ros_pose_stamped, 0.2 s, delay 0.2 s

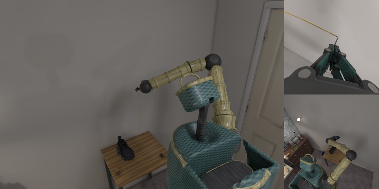R 755 -39 734, 87 -39 -30, 31 -5 95, 1. Camera -470 522 1313, 82 -35 -45, -42 -91 -5
pose: {position: {x: 0.7550, y: -0.0392, z: 0.7335}, orientation: {x: 0.660, y: 0.464, z: 0.300, w: 0.509}}
gripper: {position: 0.0012}

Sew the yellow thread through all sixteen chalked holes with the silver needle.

pose: {position: {x: 0.7457, y: -0.0452, z: 0.6298}, orientation: {x: 0.799, y: 0.445, z: 0.199, w: 0.351}}
gripper: {position: 0.0000}
